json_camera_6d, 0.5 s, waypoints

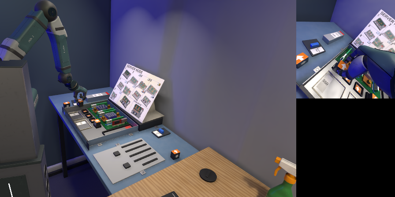R -455 17 1350, -20 85 49, 68 -24 69, 12, tips 17 28 124, 16 64 126, 7 45 63. Base. Camera 1548, 9 -91 -40
{"arm": {"position": [-0.455, 0.017, 1.350], "rotation": [-0.707, -0.475, 0.524, 0.678, -0.242, 0.694], "gripper": 0.012, "thumb": [0.017, 0.028, 0.124], "index": [0.016, 0.064, 0.126], "middle": [0.007, 0.045, 0.063]}, "base": [0.000, 0.000, 0.000]}

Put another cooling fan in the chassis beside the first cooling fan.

{"arm": {"position": [-0.381, 0.074, 1.307], "rotation": [-0.604, -0.458, 0.652, 0.784, -0.196, 0.589], "gripper": 0.000, "thumb": [0.019, 0.052, 0.116], "index": [0.019, 0.041, 0.117], "middle": [0.007, 0.045, 0.064]}, "base": [0.000, 0.000, 0.000]}
